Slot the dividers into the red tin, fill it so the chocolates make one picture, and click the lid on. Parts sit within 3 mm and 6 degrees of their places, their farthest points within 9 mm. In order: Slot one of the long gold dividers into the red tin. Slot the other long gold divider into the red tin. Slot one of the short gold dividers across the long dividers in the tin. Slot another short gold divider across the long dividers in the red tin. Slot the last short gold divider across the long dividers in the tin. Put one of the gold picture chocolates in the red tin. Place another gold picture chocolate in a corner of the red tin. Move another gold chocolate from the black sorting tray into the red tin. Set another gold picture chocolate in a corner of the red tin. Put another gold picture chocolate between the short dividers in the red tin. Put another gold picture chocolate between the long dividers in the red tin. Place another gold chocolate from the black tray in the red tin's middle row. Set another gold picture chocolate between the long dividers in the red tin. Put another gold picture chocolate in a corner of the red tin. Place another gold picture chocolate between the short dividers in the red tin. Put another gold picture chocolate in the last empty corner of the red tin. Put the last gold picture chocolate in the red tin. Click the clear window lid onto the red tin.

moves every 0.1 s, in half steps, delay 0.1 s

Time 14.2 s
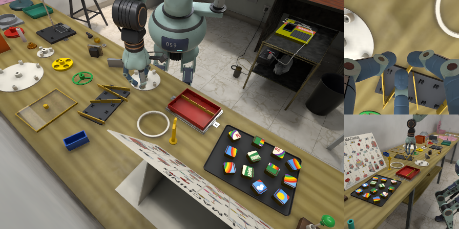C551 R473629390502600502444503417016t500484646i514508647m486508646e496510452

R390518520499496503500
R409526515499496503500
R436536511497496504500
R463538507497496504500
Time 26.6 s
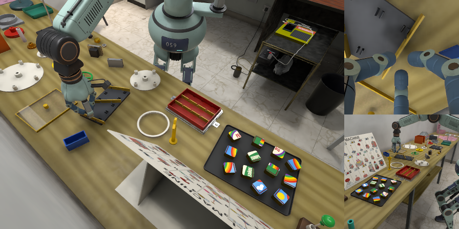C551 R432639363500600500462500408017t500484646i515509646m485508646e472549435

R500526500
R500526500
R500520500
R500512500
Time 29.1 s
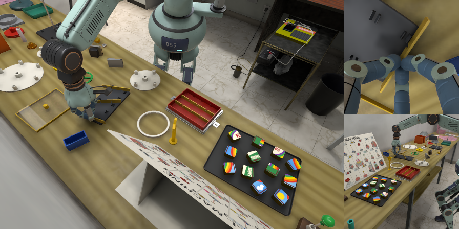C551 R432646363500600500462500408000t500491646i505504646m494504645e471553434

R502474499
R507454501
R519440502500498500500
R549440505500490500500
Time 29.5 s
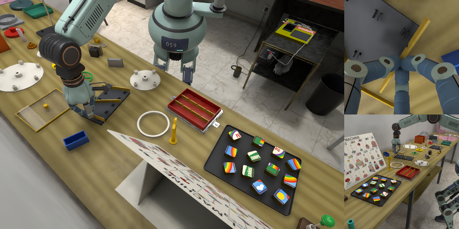C551 R433641363500600500462500408000t500491646i505504646m494504645e472549435

R580450505502480499500
R604464508502470499500
R615478509502464499500
R621488510504462498500
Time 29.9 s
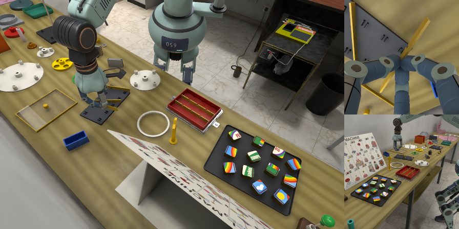C551 R448630364500600500475500403000t500491646i505504646m494504645e481534438

R621496510504460498500
R618500510504460498500
R620500509502460499500
R622500510501460497500
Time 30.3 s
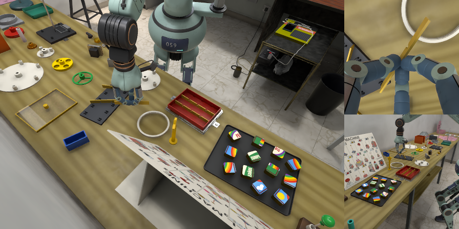C551 R474628366500600502505502400000t500491646i505504646m494504645e494525440

R620500509503462496500
R620500509503462496500
R620500509503460496500
R620504509503460496500
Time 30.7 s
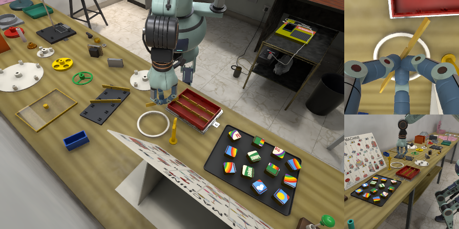C551 R501628369500600504534503406000t500491646i505504646m494504645e506520441

R616508510503462496500
R606514508503462496500
R595520507501460497500
R569528504500464496500
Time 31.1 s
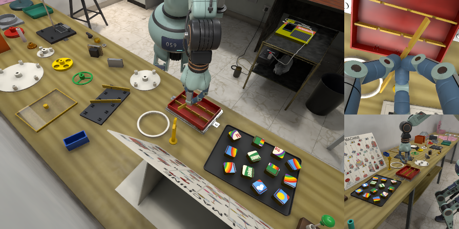C551 R527630371501600506560504420000t500491646i505504646m494504645e517521440

R546534502502470495500
R521532501501480497500
R506522499499490498500
R500510500
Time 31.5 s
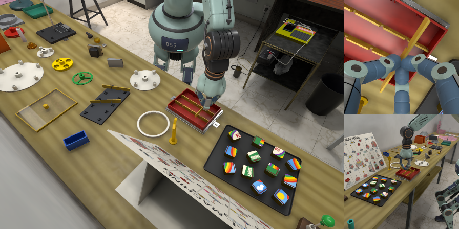C551 R537637371501600507577503436000t500491646i505504646m494504645e522525438

R498504501
R498500501500500500500
hold
R500500500
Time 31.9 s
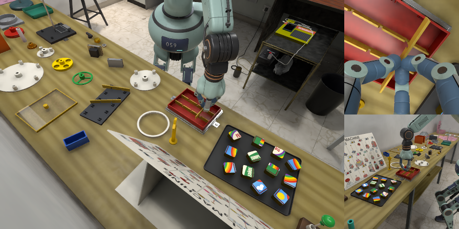C551 R537638372502600506578503437000t500491646i505504646m494504645e522525438

R499504498
R499510498498502501500
R499512498
R499512498
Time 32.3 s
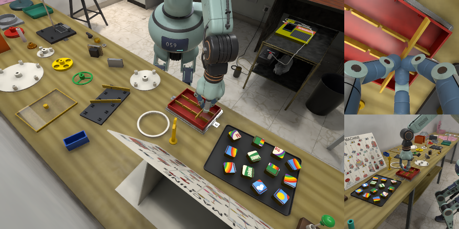C551 R537639371502600506577503436000t500491646i505504646m494504645e522526437

R496508497
R496506497
R498504496499502503500
R499504498495502504500
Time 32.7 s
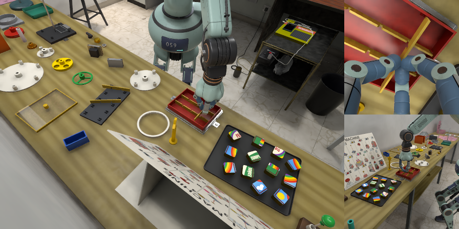C551 R537641371501600506577503436000t500491646i505504646m494504645e522527437

R501506502494500505500
R501508502494498505500
R503510501495500504500
R503510501
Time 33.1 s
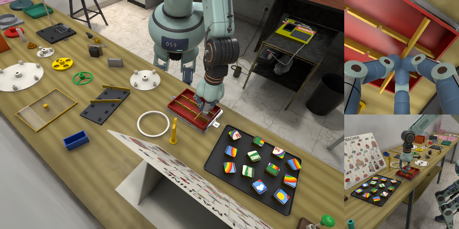C551 R537642371498600501577503436000t500491646i505504646m494504645e523526437

R501512502
R499512503
hold
R500502500
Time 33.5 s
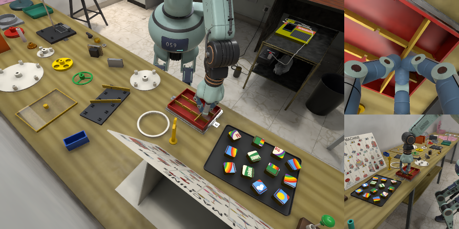C551 R537645371497600501577503436000t500491646i505504646m494504645e524527437

hold
hold
Rt500508496i491494494m509494494
Rt500501500i499500500m501500500
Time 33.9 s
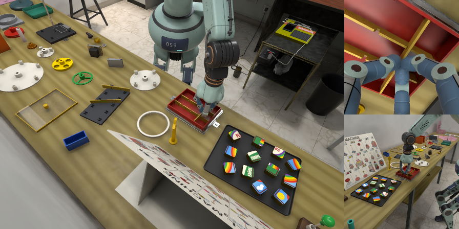C551 R537645371497600501577503436000t500491646i505504646m494504645e524527437

Rt500498500i502501500m498501500
Rt500496500i503502500m497502500
Ri503501499
Rm498501500
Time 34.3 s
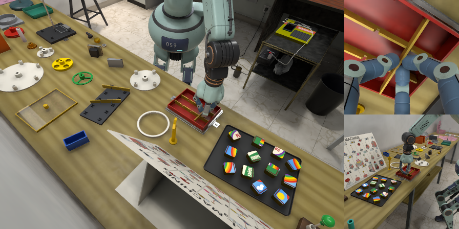C551 R537645371497600501577503436006t500487646i508506646m492506646e524527437

Rt500500499i503501500m498501500
Rt500499500i503501501m497501501
R500496500499498498500i503501501
R498490501497496495500
R497484504m498500500
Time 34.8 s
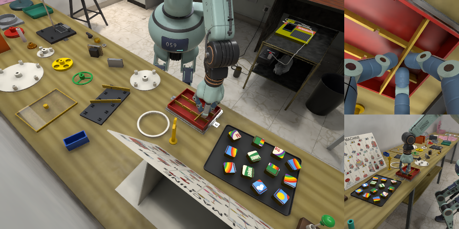C551 R537645371497600501577502436011t500486646i511507646m489507646e524527437

R495484504
R494488505m499500500
R491494509
R492502506
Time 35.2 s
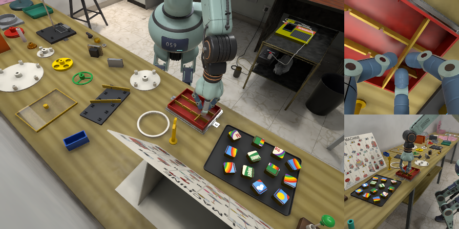C551 R536642372499600500578500437013t500485646i512507646m487507646e523524439

R496508502
R498512501
R500512500
R500510500
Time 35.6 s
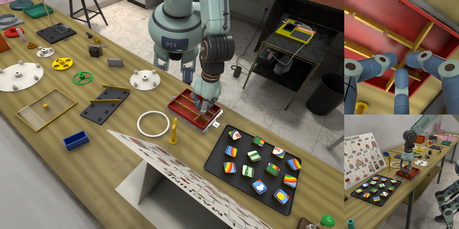C551 R535643373499600500578500437013t500485646i512507646m488507646e522524439

R500506500
hold
hold
Ri501500500
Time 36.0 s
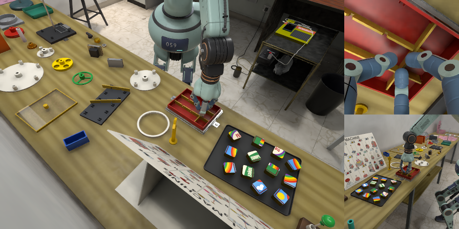C551 R535644373499600500578500437013t500485646i512507646m488507646e522525438

R500496500t500498500i503502500m497502500
R500484500i504502500
R494466501i502501500m498501500
R481448502499502498500
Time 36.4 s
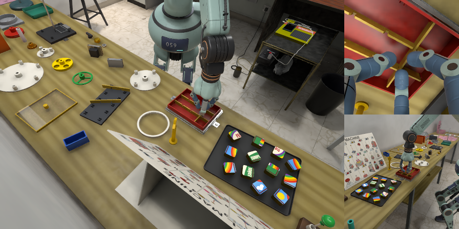C551 R535642373499600500578501437017t500484646i515508646m485509646e522524439

R456444506499508498500
R425452510500514500500
R399464511500520500500
R388478512500526500500
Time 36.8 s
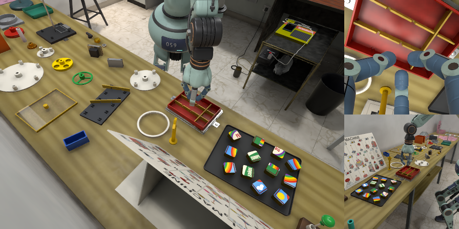C551 R523631374500600499573499431018t500484646i515508646m485509646e517516444

R383488515503528501500
R383494515503526501500
R382498513500526500500
R380500514500528500500
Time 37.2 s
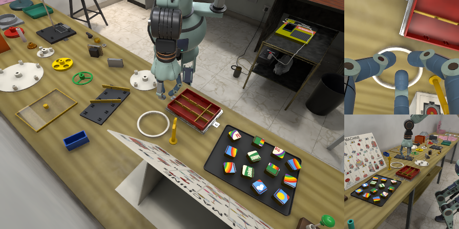C551 R497628377500600500557500418018t500483646i515508646m485509646e506513447

R380500514501528502500
R380502514501526502500
R384504514499526503500
R383506515499528503500
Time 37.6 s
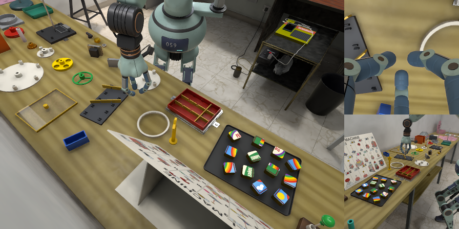C551 R471628380500600500540500408018t500483646i515508646m485509646e495515448

R386510513500528500500
R399516511500526500500
R420526510501524502500
R445534506501524502500
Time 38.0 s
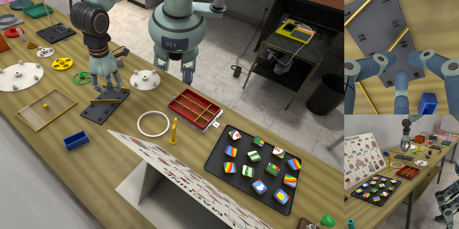C551 R447631383501600500520500402018t500483646i515508646m485509646e483519447

R468536502499520503500
R489528501498512501500
R498516501
R500506500
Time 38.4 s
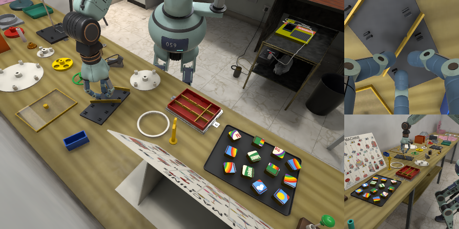C551 R441638384500600500508500400018t500483646i515508646m485509646e478525445

hold
hold
R502504499
R502510499
R502518499
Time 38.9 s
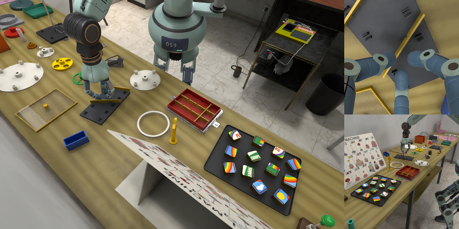C551 R441639384500600500508500400018t500483646i515508646m485509646e478525445

R502522499
R500526500
R500526500
R500520500
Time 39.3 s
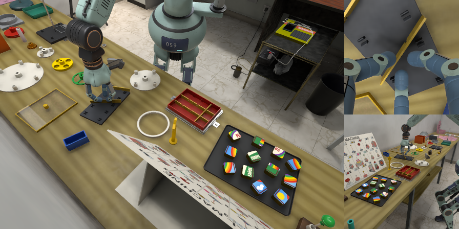C551 R442643384500600500508500400018t500483646i515508646m485509646e477528443

R500512500
R500506500
hold
Rt500505500i496498500m504498500
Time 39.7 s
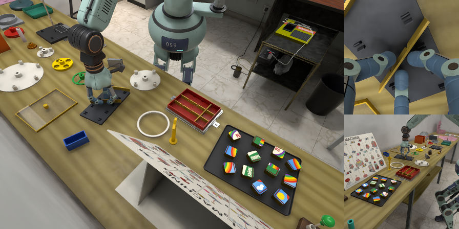C551 R442646384500600500508500400018t500483646i515508646m485509646e477529443

hold
Rm504498500
Rt500505500i496498500m504498500
Ri496498500m504498500
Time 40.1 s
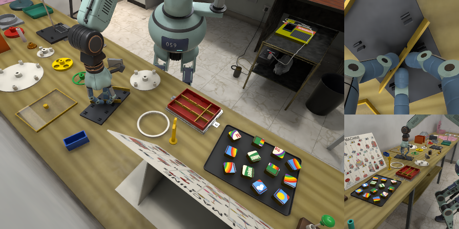C551 R442646383500600500508500400010t500488646i511507646m488507647e477529443

Ri496498500m504497500
Rt500499500i496497500m505497500
Ri495496500m505496500
Rm505496499
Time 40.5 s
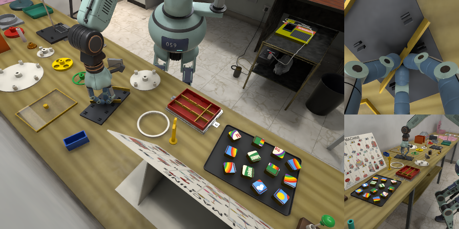C551 R442646384500600500508500400005t500489647i508506647m492506647e477529443

Rt500509496i493495495m507495495
Rt500515493i486492489m515491489
Rt500519490i481489484m520489484
hold
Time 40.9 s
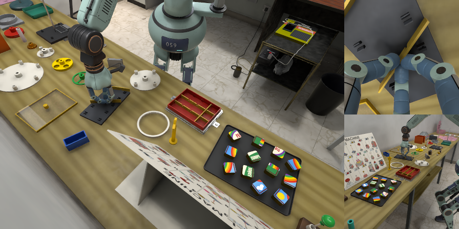C551 R442646384500600500508500400000t500490647i506504647m494504647e477529443

Rm519488485
Rt500517490
hold
hold
R500488500
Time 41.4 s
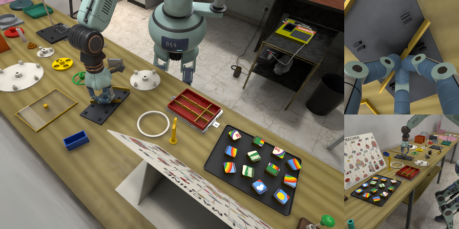C551 R442646384500600500508500400000t500491646i506504646m495504646e477529443

R500472500
R507454501
R521440501502496499500
R551440500502488499500
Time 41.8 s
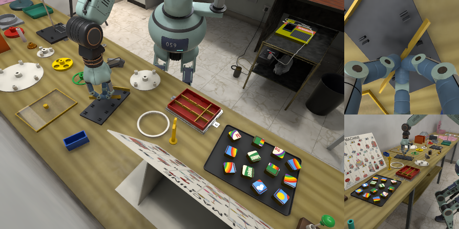C551 R443639384500600500508500400000t500491646i506504646m495504646e478526444

R580450499502480499500
R603466501503474501500
R615478500504472498500
R620488500504470498500
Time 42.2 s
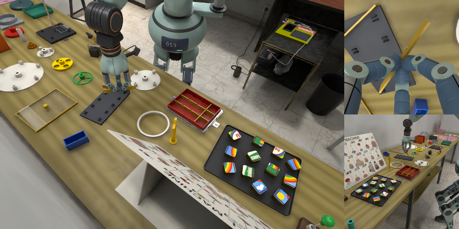C551 R462629384500600501524501403000t500491646i506504646m495504646e488516448

R619496502504470498500
R621500502503470496500
R620502500503468496500
R620504500503468496500
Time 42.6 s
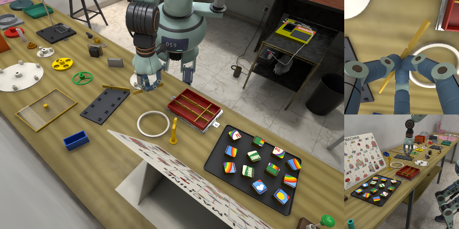C551 R488628384500600503546503411000t500491646i506504646m495504646e500512449

R618508501503470496500
R609512500503470496500
R596518500503470496500
R572528501503470496500
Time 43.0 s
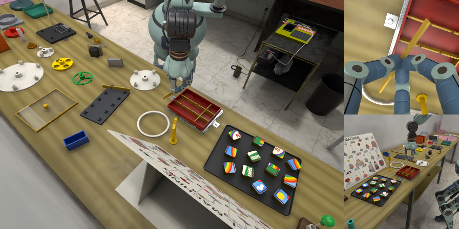C551 R513630384501600505565503424000t500491646i506504646m495504646e510511448

R545534501503474496500
R520532499501482497500
R504522500499490498500
R500512500
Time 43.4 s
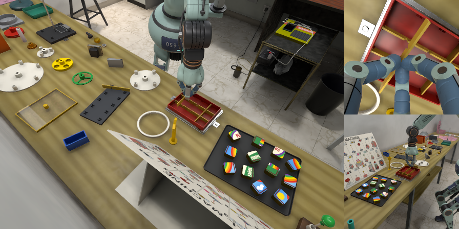C551 R522637384501600507577503436000t500491646i506504646m495504646e515515445

hold
R500500500500500500500
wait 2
R500504500
R500510500499500503500
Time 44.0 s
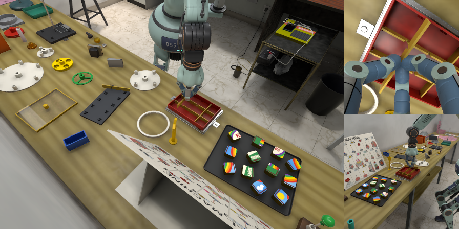C551 R522638384502600507578503437000t500491646i506504646m495504646e515516444

R500512500
R500512500
R498510496
R496506495
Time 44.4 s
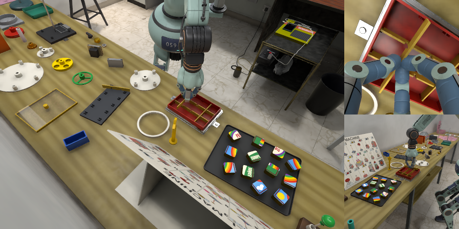C551 R522641384500600506578504437000t500491646i506504646m495504646e515517443

R496504497496500502500
R499506498495500504500
R502506499494500505500
R503508501494500505500
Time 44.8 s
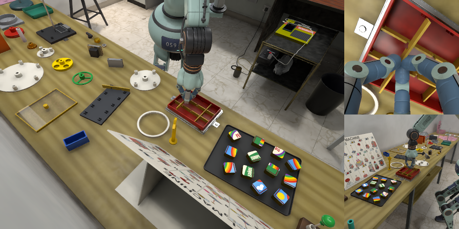C551 R521642384498600504578504437000t500491646i506504646m495504646e515518443

R501508502495500504500
R501510502
R501512502498500501500
R500512500
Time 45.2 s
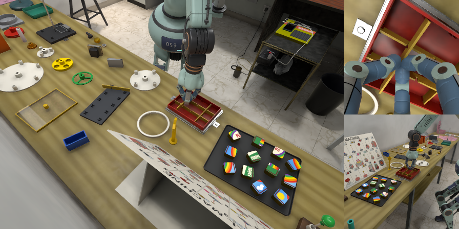C551 R521644384496600501578504437000t500491646i506504646m495504646e516517443

R500506500
hold
hold
Rt500509496i490494494m510494494
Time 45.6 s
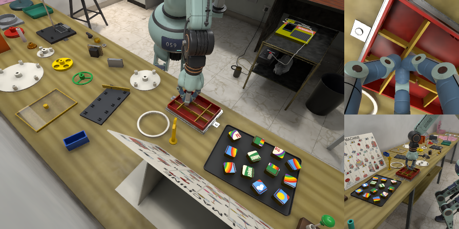C551 R521645384496600501578504437000t500491646i506504646m495504646e517518442

Rt500499500i499500500m501500500
Rt500498500i502501500m498501500
Rt500496500i503502500m497502500
Rt500496499i504502499m496502499
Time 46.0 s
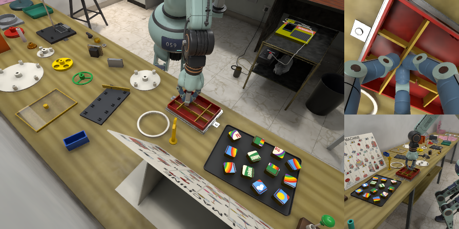C551 R521645384496600501578504437004t500489647i507505647m493505647e517518442

hold
Rt500499500m497501500
Ri502500500m497501500
R500496500499500498500i502500501
R498490501499500494500m498500500
